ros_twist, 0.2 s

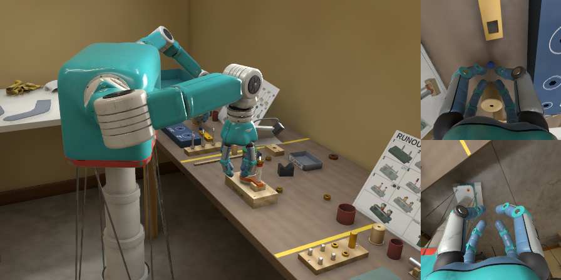R 351 -389 321, 0 1 -100, -74 -67 -1, 28, tips 0 -21 123, 21 0 123, 0 21 123, -21 0 123. L 270 715 54, 0 1 -100, -55 -84 0, 24, tips 0 18 123, 19 0 123, 0 -19 123, -19 0 123. Base. Camera 257 -1311 771, 3 93 -38, 100 -2 3

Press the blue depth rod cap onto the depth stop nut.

right_twist: {linear: {x: 0.000, y: 0.000, z: 0.000}, angular: {x: 0.00, y: 0.00, z: 0.00}}
right_gripper: {position: 0.028}
right_thumb: {thumb_x: 0.000, thumb_y: 0.000, thumb_z: 0.000}
right_index: {index_x: 0.000, index_y: 0.000, index_z: 0.000}
right_middle: {middle_x: 0.000, middle_y: 0.000, middle_z: 0.000}
right_ring: {ring_x: 0.000, ring_y: 0.000, ring_z: 0.000}
left_twist: {linear: {x: 0.000, y: 0.000, z: 0.000}, angular: {x: 0.00, y: 0.00, z: 0.00}}
left_gripper: {position: 0.024}
left_thumb: {thumb_x: 0.000, thumb_y: 0.000, thumb_z: 0.000}
left_index: {index_x: 0.000, index_y: 0.000, index_z: 0.000}
left_middle: {middle_x: 0.000, middle_y: 0.000, middle_z: 0.000}
left_ring: {ring_x: 0.000, ring_y: 0.000, ring_z: 0.000}
cmd_vel: {linear: {x: 0.000, y: 0.000}, angular: {z: 0.00}}
